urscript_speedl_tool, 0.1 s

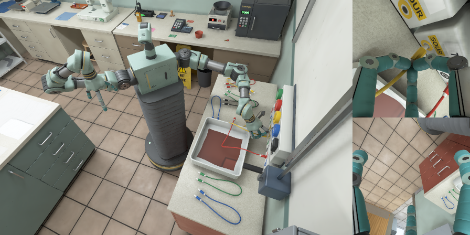R -445 691 684, 0 100 0, 98 0 -18, 142, tips 0 -82 147, 71 41 147, -71 41 147. L 445 1027 613, 54 80 -26, 72 -60 -35, 4, tips 0 12 130, 10 -4 132, -7 -2 133. Base. Camera 1132, -6 79 61, 100 8 0

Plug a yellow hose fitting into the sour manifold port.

speedl(in_tool([0.000, 0.000, 0.000, 0.00, 0.00, 0.00]), a=5) # right
rq_move(0) # right
set_thumb([0.000, 0.000, 0.000]) # right
set_index([0.000, 0.000, 0.000]) # right
set_middle([0.000, 0.000, 0.000]) # right
speedl(in_tool([0.000, 0.000, 0.000, 0.00, 0.00, 0.00]), a=5) # left
rq_move(255) # left
set_thumb([0.000, 0.000, 0.000]) # left
set_index([-0.010, 0.008, -0.004]) # left
set_middle([0.010, 0.003, -0.004]) # left
set_base([0.000, 0.000, 0.00])
